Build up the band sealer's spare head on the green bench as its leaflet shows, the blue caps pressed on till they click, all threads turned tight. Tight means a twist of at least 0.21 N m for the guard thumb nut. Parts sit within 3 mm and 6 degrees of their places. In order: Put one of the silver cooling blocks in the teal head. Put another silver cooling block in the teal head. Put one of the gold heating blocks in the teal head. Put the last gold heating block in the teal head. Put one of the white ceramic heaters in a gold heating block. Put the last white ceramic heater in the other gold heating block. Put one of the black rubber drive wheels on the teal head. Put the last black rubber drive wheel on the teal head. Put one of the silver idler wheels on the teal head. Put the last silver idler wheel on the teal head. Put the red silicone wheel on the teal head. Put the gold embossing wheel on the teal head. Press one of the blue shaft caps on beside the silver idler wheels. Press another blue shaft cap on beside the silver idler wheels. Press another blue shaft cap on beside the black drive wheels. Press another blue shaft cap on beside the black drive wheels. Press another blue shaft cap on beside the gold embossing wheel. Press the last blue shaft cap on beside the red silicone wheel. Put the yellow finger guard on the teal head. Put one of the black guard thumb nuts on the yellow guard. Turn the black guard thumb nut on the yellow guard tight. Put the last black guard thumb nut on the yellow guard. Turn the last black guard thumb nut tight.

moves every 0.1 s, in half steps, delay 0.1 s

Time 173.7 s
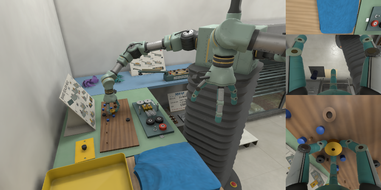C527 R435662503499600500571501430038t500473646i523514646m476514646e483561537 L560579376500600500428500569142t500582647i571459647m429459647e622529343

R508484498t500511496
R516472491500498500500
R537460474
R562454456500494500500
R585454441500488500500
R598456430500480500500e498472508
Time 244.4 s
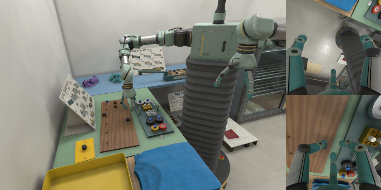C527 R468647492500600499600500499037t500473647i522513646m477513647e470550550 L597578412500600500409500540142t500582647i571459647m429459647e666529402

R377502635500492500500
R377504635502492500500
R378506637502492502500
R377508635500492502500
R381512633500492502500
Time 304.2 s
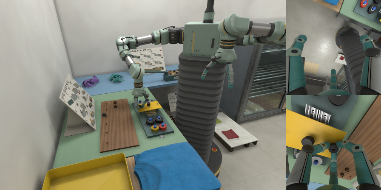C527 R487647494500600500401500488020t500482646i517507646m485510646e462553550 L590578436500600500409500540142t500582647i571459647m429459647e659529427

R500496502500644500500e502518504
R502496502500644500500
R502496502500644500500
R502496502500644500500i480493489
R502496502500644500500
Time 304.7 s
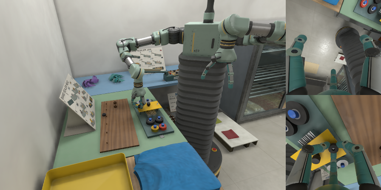C527 R487647494500600500443501582020t500482646i517508645m485510646e463557553 L590578436500600500409500540142t500582647i571459647m429459647e659529427

R502496502500644500500
R502496502500644500500
R502496502500646500500e502514502
R502496502500646500500i480493489m519485487
R502496502500644500500
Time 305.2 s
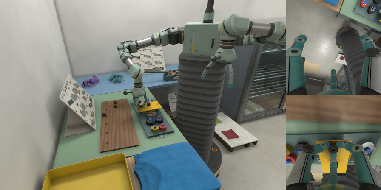C527 R487647494500600499537501593020t500482646i516508645m484510646e463561555 L590578436500600500409500540142t500582647i571459647m429459647e659529427

R502496502500644500500
R502496502500644500500
R502496502500644500500
R502496502500644500500
R502496502500644500500
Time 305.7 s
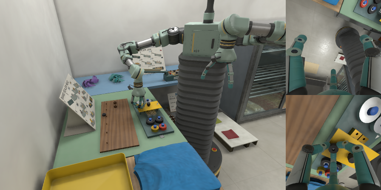C527 R487647494500600499596500530020t500482646i516508645m484509646e464565557 L590578436500600500409500540142t500582647i571459647m429459647e659529427

R502496502500644500500
R502496502500644500500
R502496502500638500500e506518500
R502496500500602500500i479493489m519485487
hold
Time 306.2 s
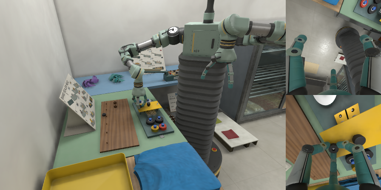C527 R487647494500600499571500430020t500482646i516509645m484510646e465570559 L590578436500600500409500540142t500582647i571459647m429459647e659529427

hold
hold
hold
hold
R502496502500498500500t500512494i484494492m514488491
R502496502500496500500t500504499i494498498m505496498
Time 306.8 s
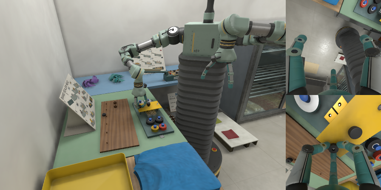C527 R487647494500600499551500414020t500482646i516509646m484510646e465570559 L590578436500600500409500540142t500582647i571459647m429459647e659529427

R502496502500494500500t500499500i501500500m499500500
R502496500500488500500t500498500i502501500m498501500
R502496502500456500500t500497500i502502500m497502500
R502496502500418500500t500497500i503502500m497502500
R502496502500386500500
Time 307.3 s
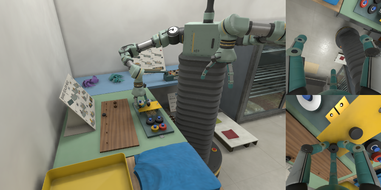C527 R487647494500600499558500419026t500479646i519510646m482511646e465570559 L590578436500600500409500540142t500582647i571459647m429459647e659529427

R504498502500368500500t500498500m498501500
R504498502500360500500t500498500i501501500m498501500
R502498502500356500500i501501500
R502496502500354502500
R502496502500354502500t500499500e495476482
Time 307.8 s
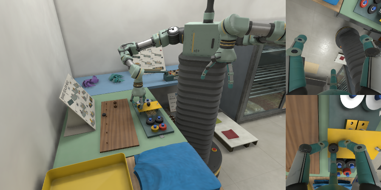C527 R487647494500600499598500481032t500476646i521512646m479512646e464567558 L590578436500600500409500540142t500582647i571459647m429459647e659529427

R502496502500354502500m499500500
R502496502500356500500
R502498500500356500500
R502498502500356500500
R504498502500354500500
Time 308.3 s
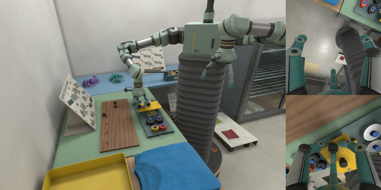C527 R486647494500600500562500579034t500475646i522512646m478513646e463562556 L590578436500600500409500540142t500582647i571459647m429459647e659529427

R502496502500354502500
R502496500500354502500e497476480
R502496500500356500500
R504496500500356500500
R502496502500356500500
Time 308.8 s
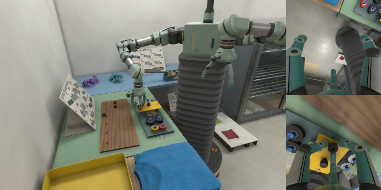C527 R486647494500600500477500597034t500475646i521512646m478512646e463558553 L590578436500600500409500540142t500582647i571459647m429459647e659529427

R502496502500354500500
R502498502500354500500
R502498502500354500500
R502498502500356500500e499474480
R502496502500356500500
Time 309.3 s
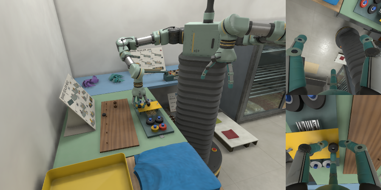C527 R487647494500600500406500534034t500475646i521512646m478512646e462554551 L590578436500600500409500540142t500582647i571459647m429459647e659529427

R502496502500354502500
R502496502500354502500
R502496500500354500500
R502496502500356500500
R502498502500362500500
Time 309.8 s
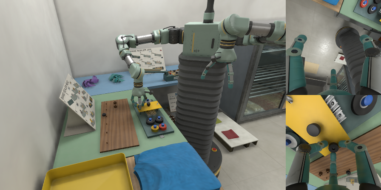C527 R486647494500600500421499439034t500475646i521512646m478512646e462549548 L590578436500600500409500540142t500582647i571459647m429459647e659529427

R502498502500400500500
R504496500500442500500
hold
hold
R502498502
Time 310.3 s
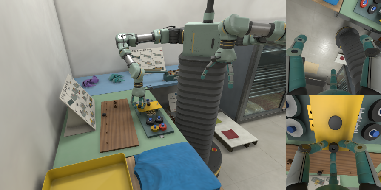C527 R487647494500600500482500402034t500475646i521512646m478512646e462547546 L590578436500600500409500540142t500582647i571459647m429459647e659529427

hold
Rt500504500i497498500m503498500
R502496502500502500500m504498500
R502496502500504502500t500505500i496498500
R502496502500506502500t500505500i496498500m504498500
R502496502500514500500t500505500i496498500m504498500
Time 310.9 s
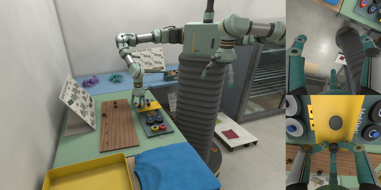C527 R487647494500600500482500402027t500479646i519511646m481511646e462547546 L590578436500600500409500540142t500582647i571459647m429459647e659529427

R502498500500546500500t500499500i500501500m504498500
R502498500500584500500t500499500i501501500m502499500
R502498500500618500500t500507497i491495496m507495496
R502498502500636500500t500515494i483491491m514491492e500522508
R504498502500644500500t500519491i478488487m520487487
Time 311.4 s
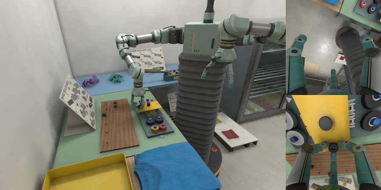C527 R486647494500600500447500415024t500480647i519510647m484510647e462549547 L590578436500600500409500540142t500582647i571459647m429459647e659529427

R504496502498648500500t500516493i482490490m516489490
R504496502498650500500t500513494i485491492m514489492
R502496502498650500500
R502496502500650500500i486491493m512489492
R502496500500650500500t500514494i483490492m514488491e502518504
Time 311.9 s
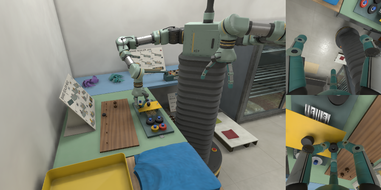C527 R487647494500600499401500488021t500482646i517510646m486510646e462553551 L590578436500600500409500540142t500582647i571459647m429459647e659529427

R502496500500650500500t500512494i485492492m512489492
R502496500500650500500
R502496500500650500500t500514494i485491492m514489492
R502496500500644500500t500515493i483490491m516488490
R502496500500620500500t500517492i482488489m518487488
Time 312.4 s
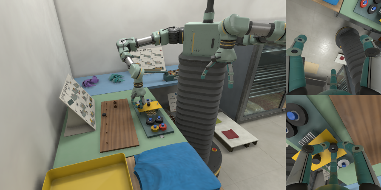C527 R487647494500600499447501585021t500481646i516510646m485510646e463557553 L590578436500600500409500540142t500582647i571459647m429459647e659529427

R502496502500592500500t500518491i481488488m519486487
R502496502500572502500t500515493i484489491m516488490
R500496502500560502500t500513494i486491492m514489491
R500496502500556500500t500515493i484490491m516488490
R500496500500554500500t500517492i482489489m518486488
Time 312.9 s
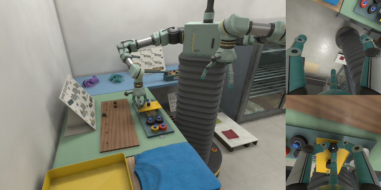C527 R487647494500600499510501599020t500481646i516510646m485510646e463560555 L590578436500600500409500540142t500582647i571459647m429459647e659529427

R500496502500554500500t500518491i481488488m519486487
R500496502500556500500m518485487
R500496502500556500500e500500496
R500496502500556500500
R500496502500554500500
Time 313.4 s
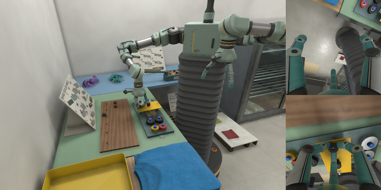C527 R487647494500600499546501589020t500482646i516510646m486510646e463562556 L590578436500600500409500540142t500582647i571459647m429459647e659529426

R500496502502554500500
R500496502502554500500
R500496502502556500500
R500496502500556500500
R500496502500554500500i479490488m516483488
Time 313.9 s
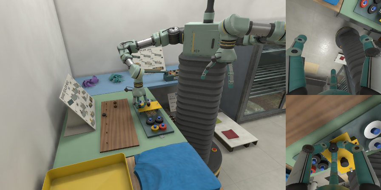C527 R487647494500600499573500569020t500482646i517509646m486511646e463563556 L590578436500600500409500540142t500582647i571459647m429459647e659529427

R500496504500544500500
R500496504500534500500i478491488m515481488
R500496504500524500500
R500496504500522500500
R500496504500520500500i478493488m514480488
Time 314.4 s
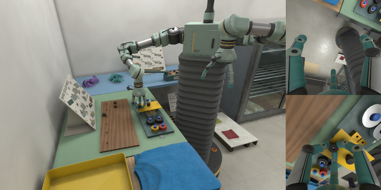C527 R487647494500600499591500542020t500482646i517508646m487512646e464564556 L590578436500600500409500540142t500582647i571459647m429459647e659529427

R500496504500520502500
R500496504500518502500
R500496504500520500500
R502498502500498500500i477494488m513479488
R502498502500492500500
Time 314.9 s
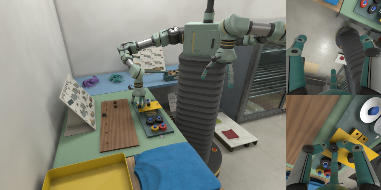C527 R487647493500600499595501530020t500482646i518508646m487512646e464565557 L590578436500600500409500540142t500582647i571459647m429459647e659529427

hold
hold
Ri477495489m513478488
R502496502500506500500
R500496502500522500500
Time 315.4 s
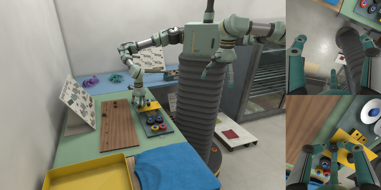C527 R487647494500600499594501534020t500482646i517508646m487511646e464565556 L590578436500600500409500540142t500582647i571459647m429459647e659529427

R500496502500538500500
R500496502500552500500
R502496502500498500500i477496489m512477488
hold
hold
